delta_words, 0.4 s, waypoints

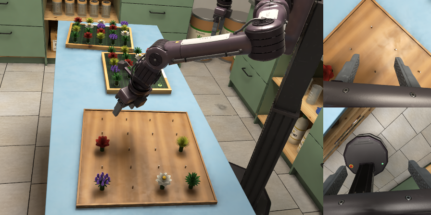R 353 575 1514, 0 100 0, 42 0 91, 110. L -35 674 925, -30 91 29, 69 0 73, 62. Base. Camera 780, 8 57 82, 99 -14 0

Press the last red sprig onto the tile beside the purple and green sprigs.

R right 0 L left 33 down 19 near 136 cw 2 B500500500
